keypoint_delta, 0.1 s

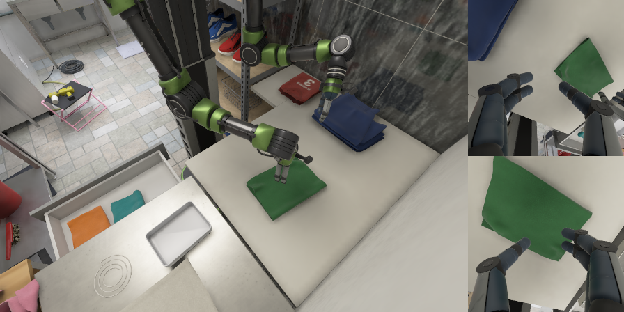R 173 714 418, 8 99 -10, -43 -6 -90, 49, tips 0 -34 146, 12 32 147, -12 32 146. L 337 628 632, -2 99 -15, -31 -15 -94, 40, tips 0 29 145, 12 -28 147, -12 -28 146. Base. Camera 1710, -2 82 57, 100 2 0

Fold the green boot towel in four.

R507514500506501504488502503t500500500i500500500m500500501 L500500500501501504498499496t500500500i500500500m500500500 B500500500
